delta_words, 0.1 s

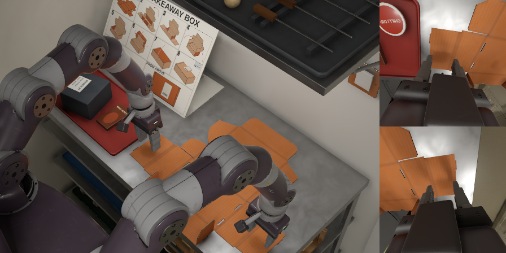R 178 1265 748, -8 99 7, 70 11 -71, 50. L -123 1265 1058, 8 99 -7, 69 -11 -71, 50. Base. Camera 1311, 0 75 66, 100 0 0

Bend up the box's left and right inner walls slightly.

R right 15 down 14 near 9 tipnear 1 tipright 1 L left 9 down 15 away 16 tipaway 1 tipleft 1 B500500500
